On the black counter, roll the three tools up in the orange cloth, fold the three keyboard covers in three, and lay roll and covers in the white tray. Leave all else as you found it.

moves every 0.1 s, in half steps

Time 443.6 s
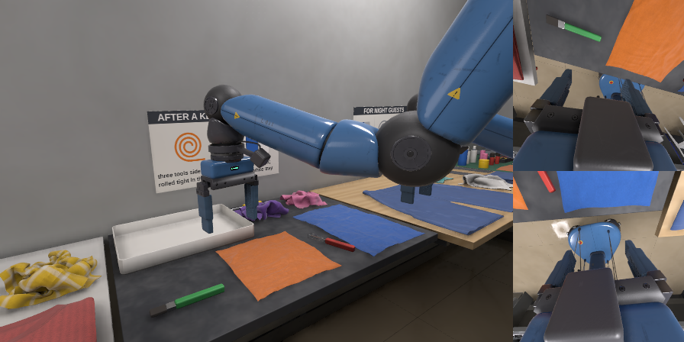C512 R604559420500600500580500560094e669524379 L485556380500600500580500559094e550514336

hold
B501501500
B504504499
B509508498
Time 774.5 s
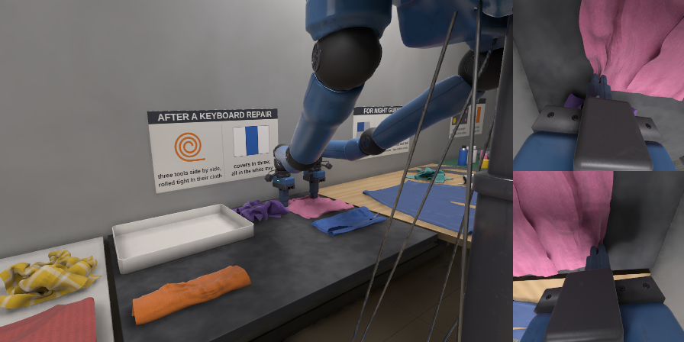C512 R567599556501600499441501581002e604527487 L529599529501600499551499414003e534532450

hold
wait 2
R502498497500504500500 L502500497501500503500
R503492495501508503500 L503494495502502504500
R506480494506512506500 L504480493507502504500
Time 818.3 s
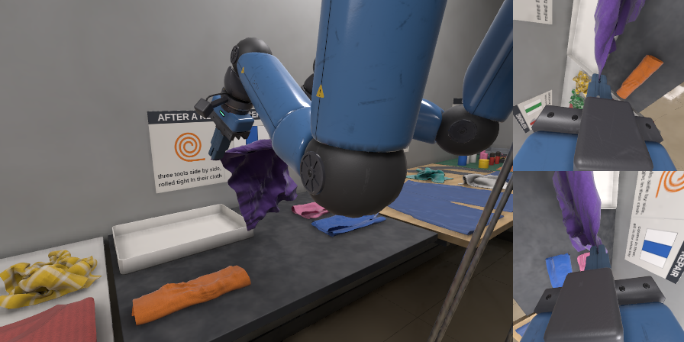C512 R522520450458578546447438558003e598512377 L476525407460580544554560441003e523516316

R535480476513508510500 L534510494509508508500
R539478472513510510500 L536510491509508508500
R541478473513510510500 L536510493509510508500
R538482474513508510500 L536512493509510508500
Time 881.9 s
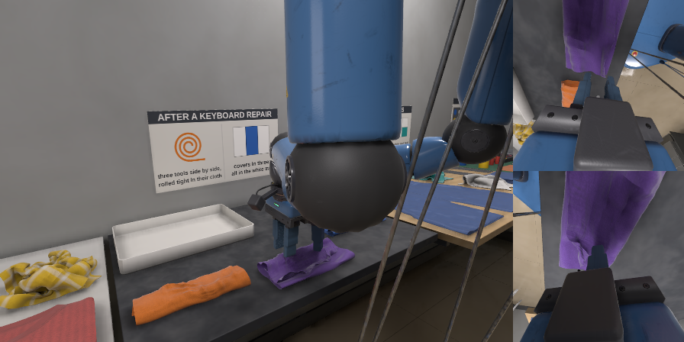C512 R541595423501600499413502550000e604516380 L514578393496600508550509414029e518516308

R501518498
R500514500
R500512500
R500510500
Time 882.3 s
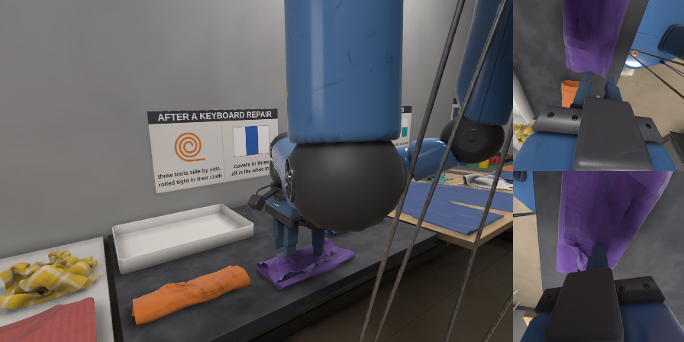C512 R541598423501600499413501550000e603516380 L514578393496600508550509414029e518516308

R500508500
hold
hold
hold
hold
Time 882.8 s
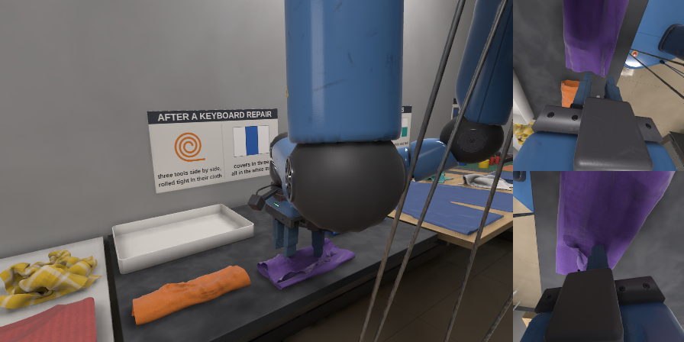C512 R541599423501600499414501550000e603516380 L514578393496600508550509414029e518516308

R504502498500500500513
R505500496500500500521
R506500497
R507500495500500500529
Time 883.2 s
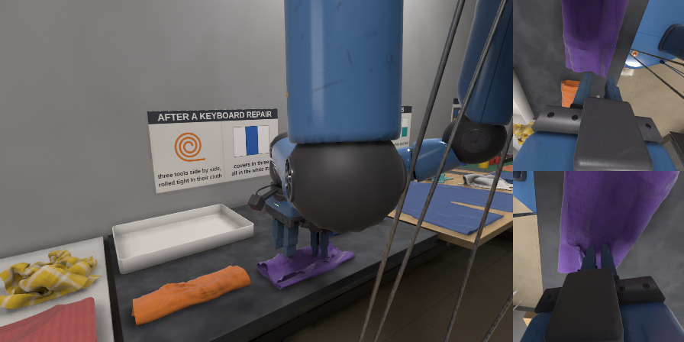C512 R542599422501600500414501550021e604516380 L514578393496600508550509414029e518516308

R507500495
R507502495500500500510
R509500496
R509500496500500500508
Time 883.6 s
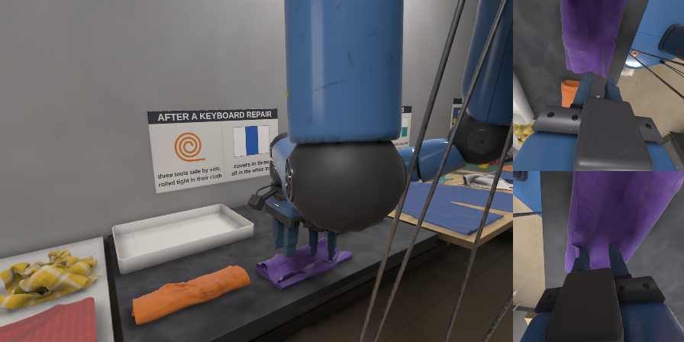C512 R543599421501600500414501550038e606517378 L514578393496600508550509414029e518516308

R507502495
R507500495500500500509
R508500493
R510502494498500499508
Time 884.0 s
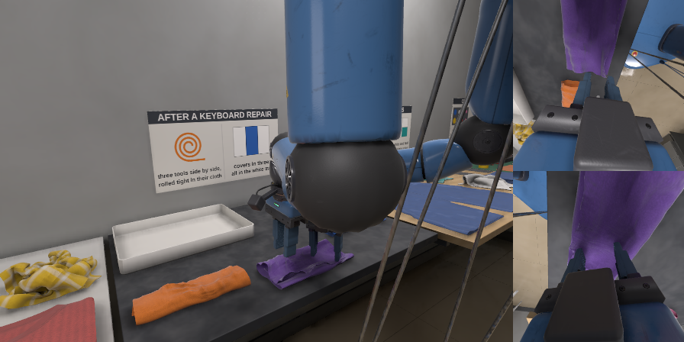C512 R545599420501600500414501550061e608517377 L514578393496600508550509414029e518516308

R509500496
R507500495500500500509
R507502495
R507500495500500500509
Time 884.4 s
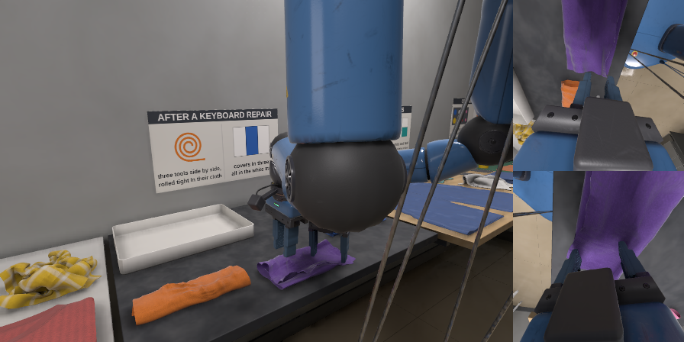C512 R547599419501600499414501550078e609517376 L514578393496600508550509414029e518516308

R510500494
R509502496500500500504
R507502495
R507500495
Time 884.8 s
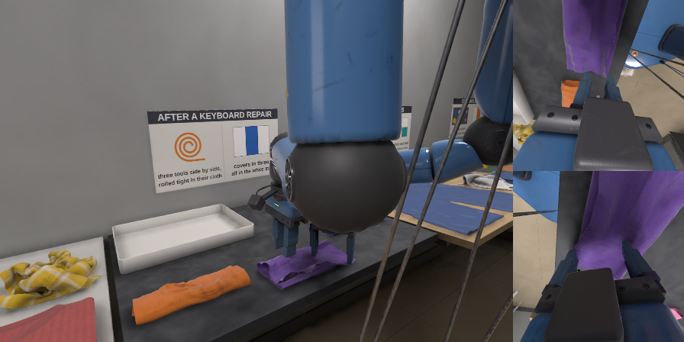C512 R549599418501600500414501550084e611517375 L514578393496600508550509414029e518516308

R507500495
hold
R503500499
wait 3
R501496498 L502502501500500500508
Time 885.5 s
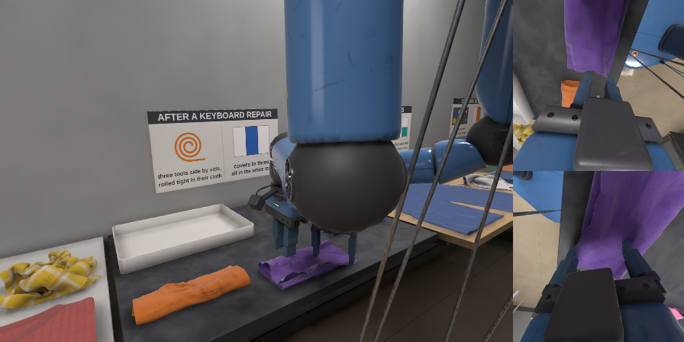C512 R550598417501600499414501550084e612517374 L514578393496600508550509414029e518516308

R501488498 L503504502
R501480498 L504506500498500499500
R500476500 L506508501
R501476498502504501500 L507510504498500499500
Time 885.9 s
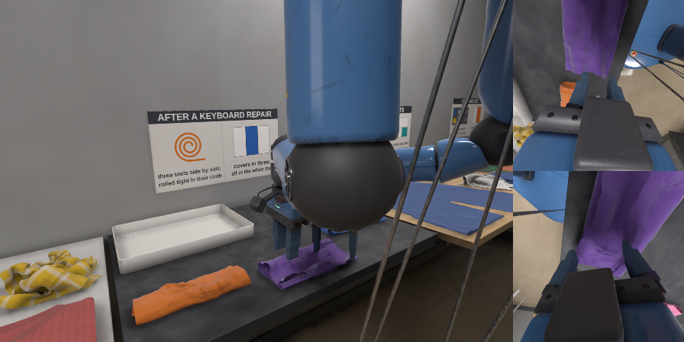C512 R550595417501600499414501550084e613517373 L515580393496600507550508414037e518516309

R499478497502508501494 L507510504498500499500
R500486496502516501500 L508512502498500499500
R503492495502524501500 L508514502
R504492493501526503494 L508516502498500499500
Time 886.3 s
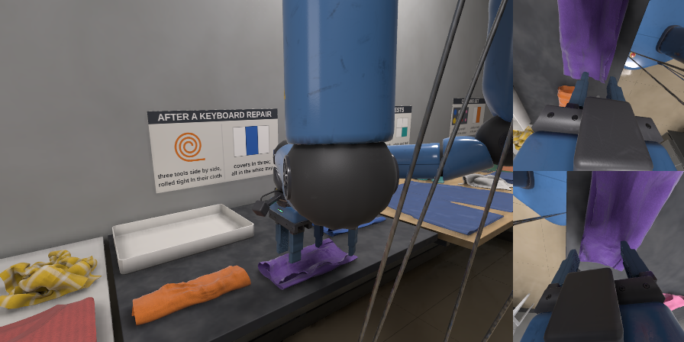C512 R550591416500600501419500558078e615517372 L516582394497600506550507414037e517516311

R503494490501528503500 L508514502
R502494492502528501494 L508514502
R504494493502528501500 L508516502498500499500
R505494491502530501494 L508516502
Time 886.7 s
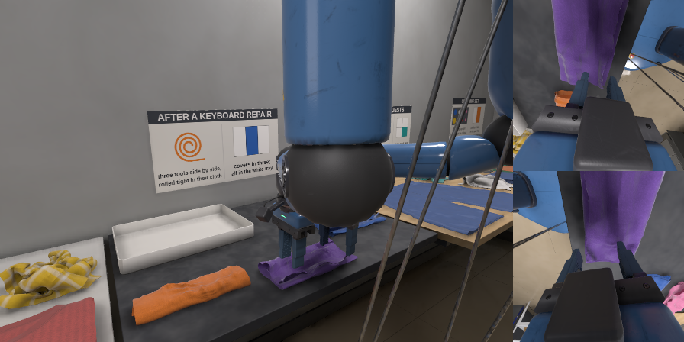C512 R551590415499600502433498574066e618516371 L518586394497600505550506414037e517516312

R502494492503528502500 L508514502
R501496494502522501494 L506510501
R503498495500516500500 L504508500
R501498498500508500494
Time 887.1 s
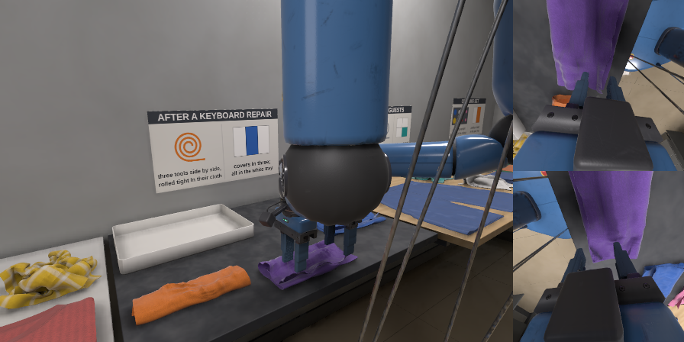C512 R552589413499600504450496586054e619516370 L519589394498600504550505414037e517517313

R500498500
R500498500499500502494
hold
R500500500500500500494
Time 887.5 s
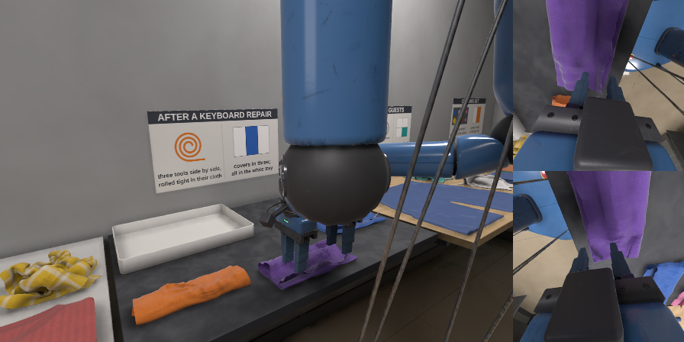C512 R552589413498600503450496587042e620516370 L519589395498600504550505414037e517517313

hold
hold
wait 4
R501504498500500500506 L501504498498500499506
R501510498 L501510498
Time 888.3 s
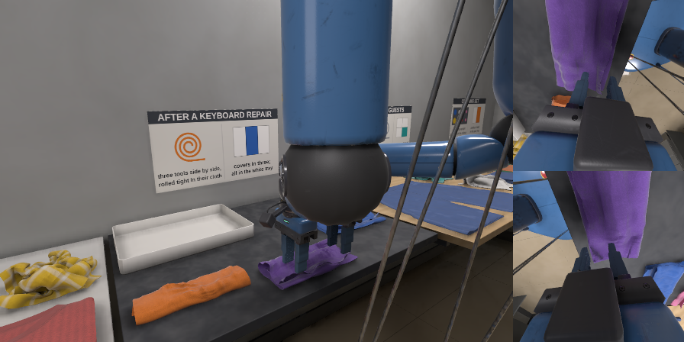C512 R552589413498600503450496587036e619516370 L520589394498600504550504414037e517517313

R500516496 L501516498
R500520496 L501520498
R500520496 L501520498
R500518496 L501518498
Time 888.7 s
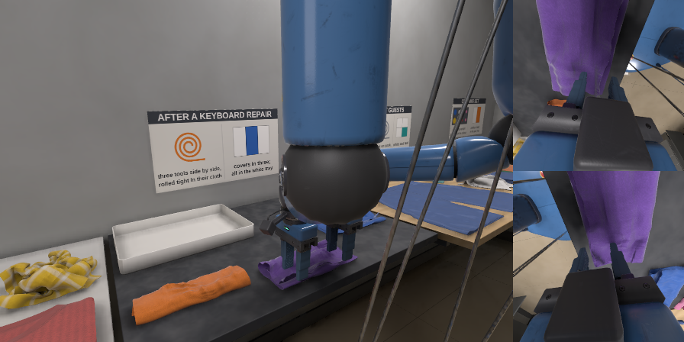C512 R552593412498600503450496587042e619516370 L520594394498600504550504414043e517517314

R501518498 L501516498
R500516500 L502516501
R500516500 L502516501
R500514500 L500516500
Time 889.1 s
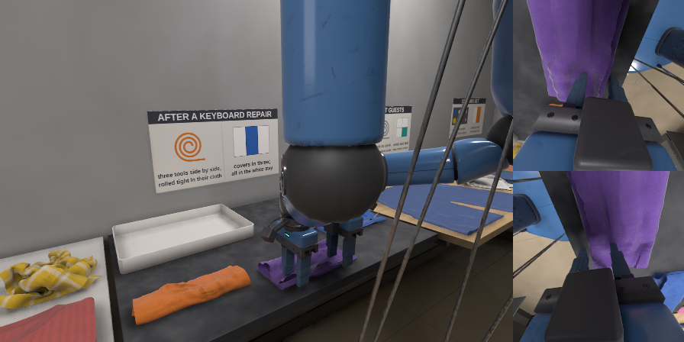C512 R552597412498600503450496587042e619516370 L520597394498600504550504414043e517517315

R500512500 L500512500
R500508500 L500508500
R500504500 L500504500
hold
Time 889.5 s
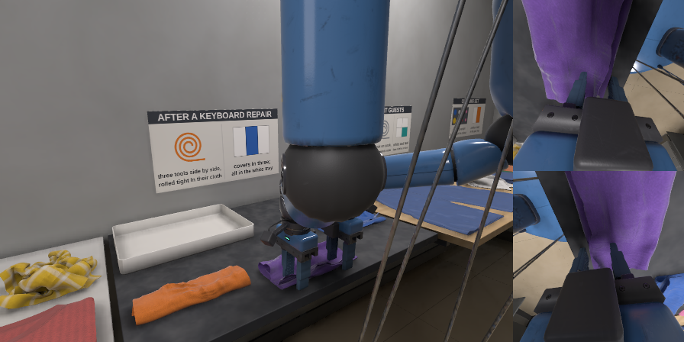C512 R552599412498600503450496587042e618516371 L520599394498600504550504414043e517517316

hold
R499502502500500500500
R499502502500500500497 L499504502500500500497
R498502503500500500497
R498502503500500500497 L498502503
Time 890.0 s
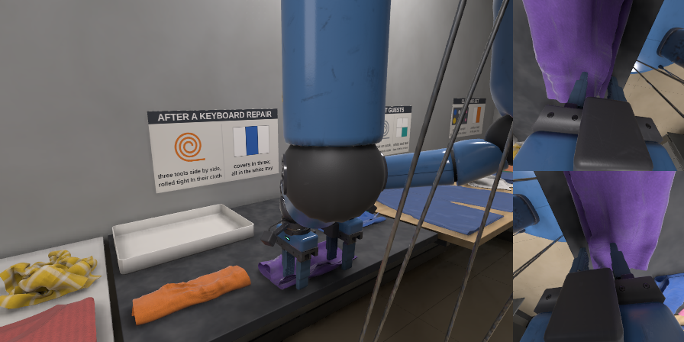C512 R551599412498600504451495587039e618516371 L520599394498600504550505414040e517517316

R497500505500500500497 L495502504498500499497
R497500505498500499497
R497502505 L498502503500500500497
R498500503500500500497 L498502503
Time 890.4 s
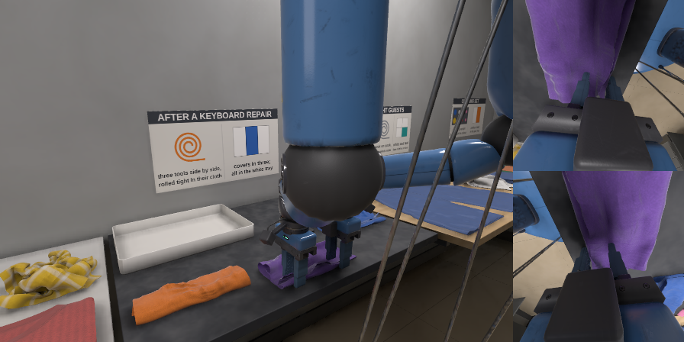C512 R551599413498600504451496587033e617516371 L519599395498600504550505414033e517517316

R498500503 L498502503500500500497
R498502503500500500497 L495502504
R497500505 L495502504498500499497
R499500506500500500497
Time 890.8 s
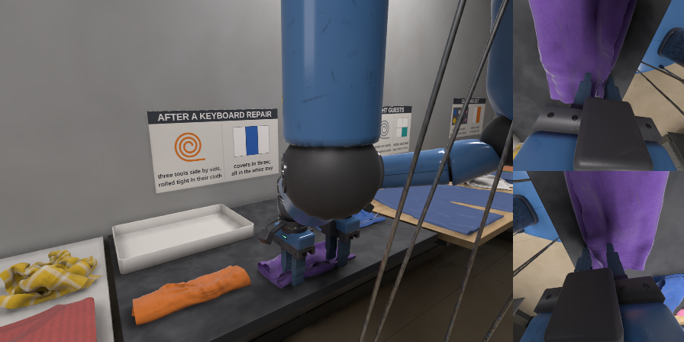C512 R550599414498600504451496587027e616517371 L519599396498600504550504414027e517517317

L498502503500500500497
R498500503500500500497 L497502505
R497500505 L498502503500500500497
R497500505500500500497 L498502503
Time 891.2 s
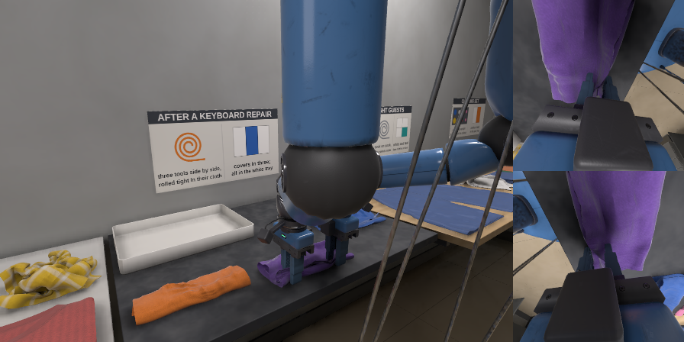C512 R550599415498600504450496587021e616517372 L518599397498600504550505414021e517517318

L498502503500500500497
R499500502500500500497
R499500502 L498502499498500499497
R499500502500500500497 L498502499
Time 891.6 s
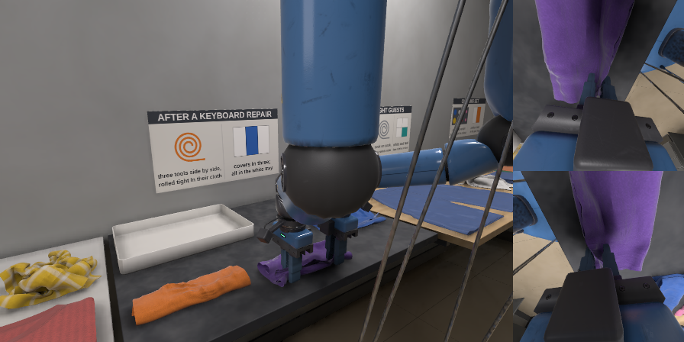C512 R550599415498600504450496587016e616517372 L518599397498600504550505414015e517517319

L500502500500500500497
R500502500500500500497
L499502497500500500497
R500500500500500500497
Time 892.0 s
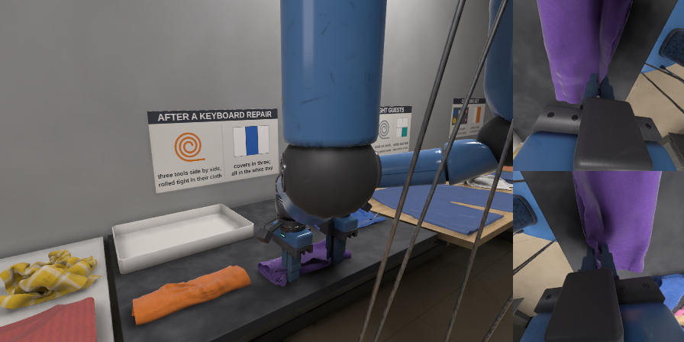C512 R550599415498600504450496587011e615517372 L518599398498600505550505414009e517517318

L501502498498500499497
R500502500501500498497
hold
R500502500498500499497
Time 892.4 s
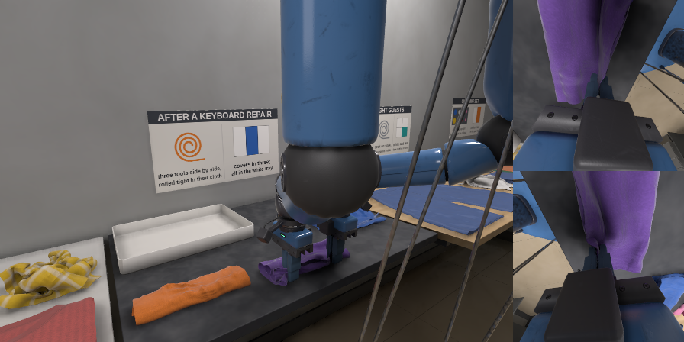C512 R550599415498600504450496587006e615517372 L518599397498600504550505414007e517517319

hold
hold
hold
R500496504502500501500 L497494501502500501500
R498486508503500502500 L495486504
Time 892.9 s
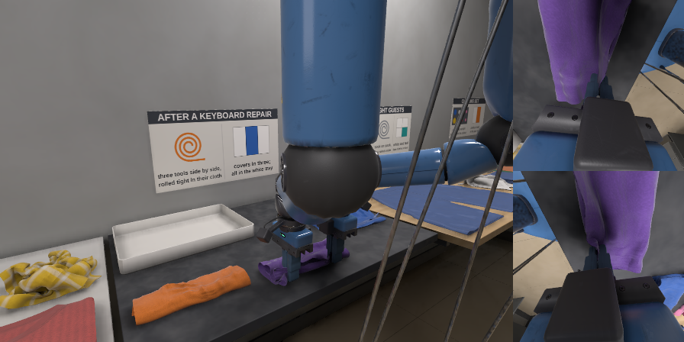C512 R550598415498600504450496587006e615517372 L518598398498600505550505414007e517517318

R493470512505500503500 L493470512505500503500
R489454519507500504500 L489454519509500505500
R485444526510500506500 L486444524509500505500
R482438531512500507500 L483438529510500506500
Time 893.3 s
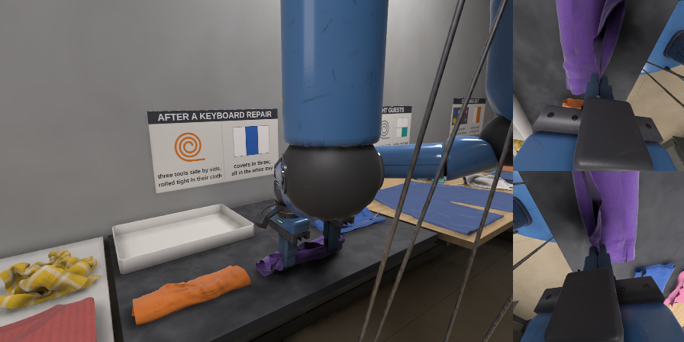C512 R547589420495599510450489586006e616517371 L515589401495599510550511414007e517517317

R481438533512500507500 L481436533514500508500
R477438535512500507500 L477440535514498508500
R473442538514500508500 L473444538512498507500
R471448538513500505500 L470448536512500507500
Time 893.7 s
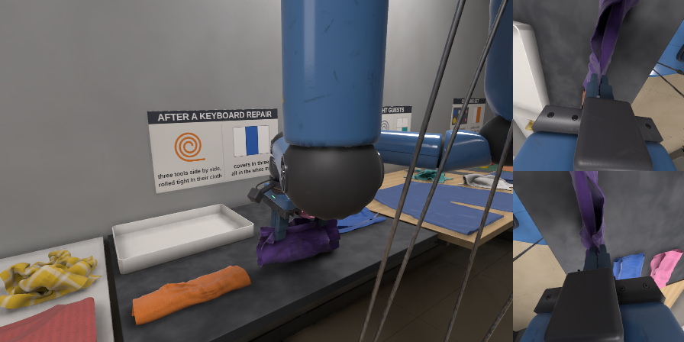C512 R542575427489598519451478584006e615517372 L510576409490597520549522416007e518517318

R461458535511500504500 L462456533509500508500
R451468532509500505500 L451468532508500507500
R442478531509500505500 L442478531509500505500
R436486530507500504500 L436486530507500504500
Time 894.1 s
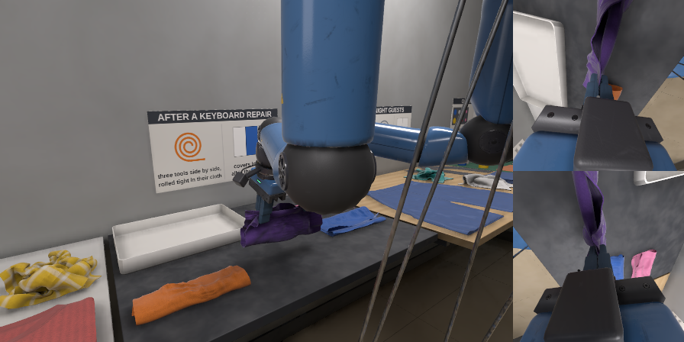C512 R532568435486595526452470583006e608517377 L500568417485595526548530418007e517517322

R433488528505500503500 L435488529505500503500
R432488530505500503500 L432488530507500504500
R434488531507500504500 L433490528507500504500
R435488529507500504500 L435488529505500503500
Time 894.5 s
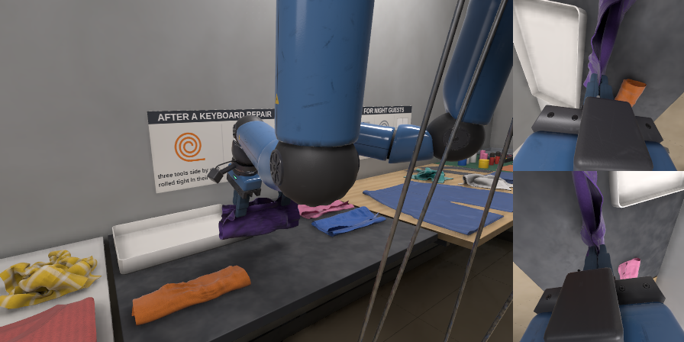C512 R517565442483594530453465581006e596515384 L485566423483594531547535419007e515516328

R436488527504500505500 L435488529504500505500
R435488529504500505500 L433486528506500506500
R434488531507500504500 L433486528507500504500
R433488528507500504500 L435488529505500503500
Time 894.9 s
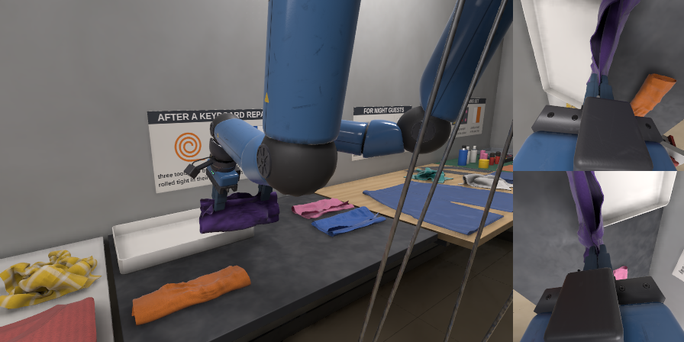C512 R502563448481592534454461580006e583512390 L470563430481592535546540421007e511515335

R434486526505500503500 L435488529505500503500
R436486527505500503500 L436488527507498504500
R443488527505500503500 L442488524505498503500
R452490523505500503500 L450490522505500503500
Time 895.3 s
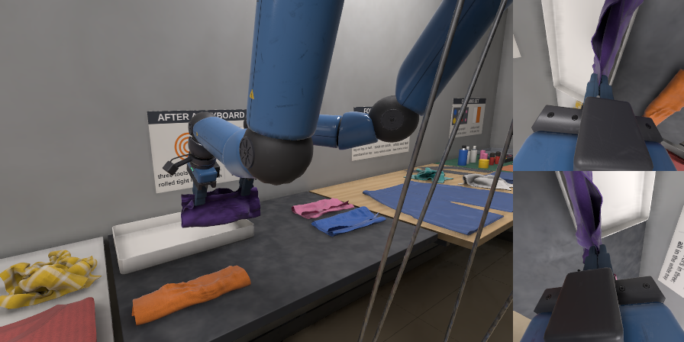C512 R488561455479590538455457578006e571505396 L456561436479590538546543422007e506513343

R466492515 L466492515
R479494509 L480494507
R491496504502500501500 L491496504501500503500
hold
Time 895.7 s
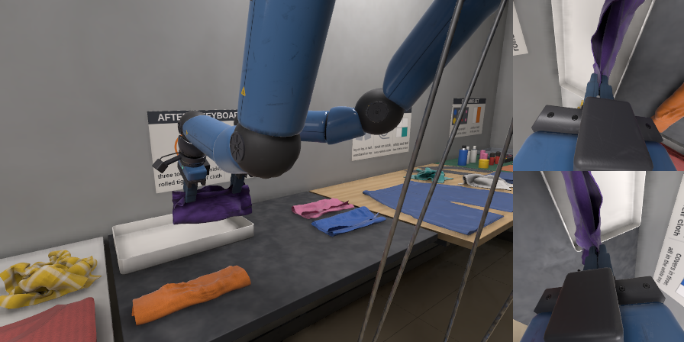C512 R482559457478589539455455578006e566502398 L450559438477589539545545423007e503512346

hold
R501500498
hold
hold
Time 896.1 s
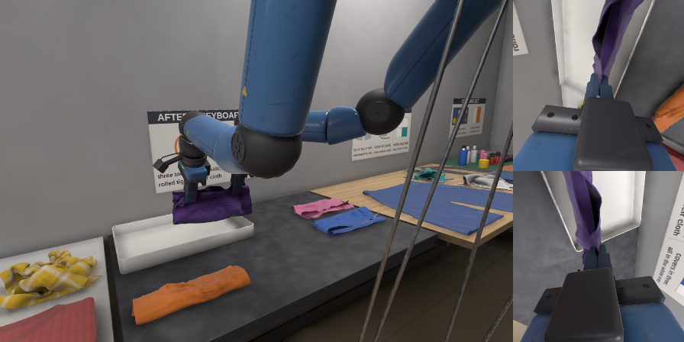C512 R482559457478589539456455577006e566502398 L451560438477589539545545423007e503512346

hold
B503500500
B509499500
B516498500
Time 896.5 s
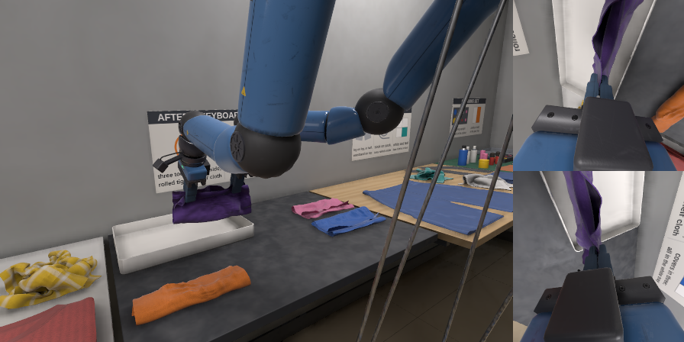C512 R482559458478589540456455577006e566502399 L450559439477589539545546423007e503512347

B522497500
B526497500
B529497500
B530496500
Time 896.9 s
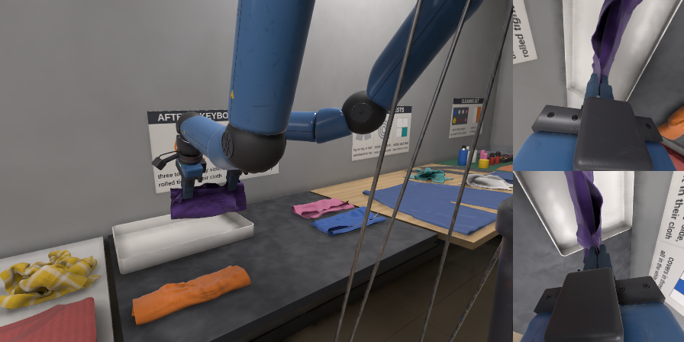C512 R477560469478589539456455577006e561502409 L445560450477589539545545423007e498512357

B529496500
B527497500
B524498500
B520498500
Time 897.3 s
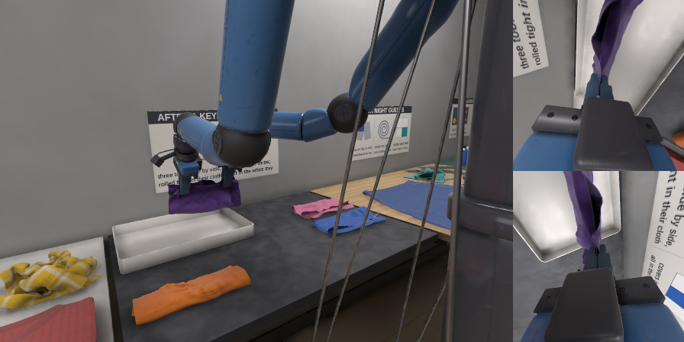C512 R472560480478589539456455578006e556502421 L440560461477589539545545423007e493512369

B514498500
B508499500
hold
hold
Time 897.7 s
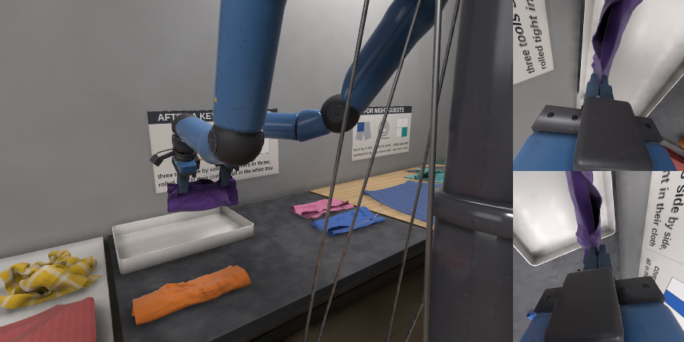C512 R470560485478589539455455578006e554502425 L438560466477589539545545423007e491512373

hold
hold
L499500502
hold
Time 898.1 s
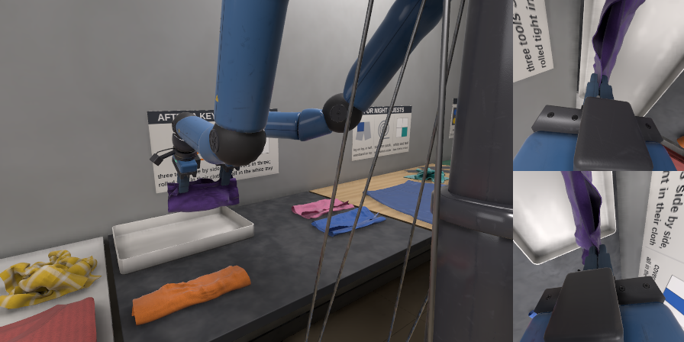C512 R471559483478589540456455577006e554502424 L439559465477589539545546423007e491512372

hold
hold
hold
hold
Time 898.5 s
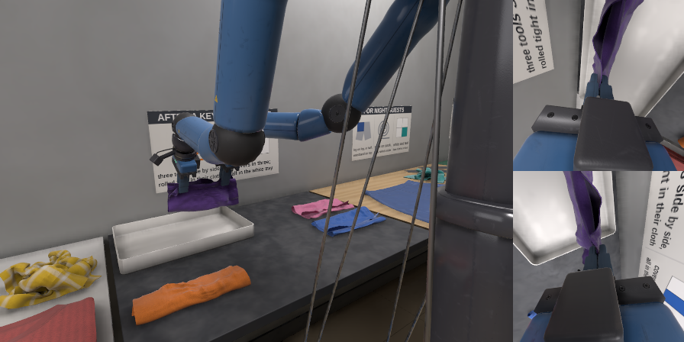C512 R471560484478589539456455577006e554502424 L439559465477589539545545423007e491512372

hold
hold
Re500508500 Le500508500
R500498500e500516500 L500498500e499514502
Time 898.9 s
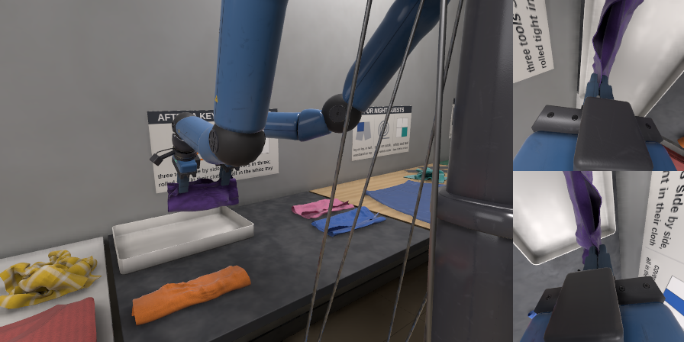C512 R471560484478589539456455577006e554503424 L439560465477589539545545423007e491513372

Re500518500 Le499518502
Re500520500 Le499520502
Re500524500 Le498522503
Re500528500 Le498526503
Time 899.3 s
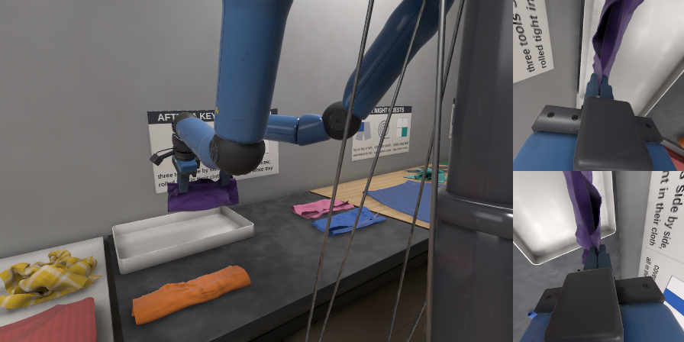C512 R471559484478589539456455577006e555508424 L439559465477589539545545423007e491517373

Re499530502 Le497528505
Re497532501 Le497532505
Re496534502 Le496534507
Re496536502 Le495536509
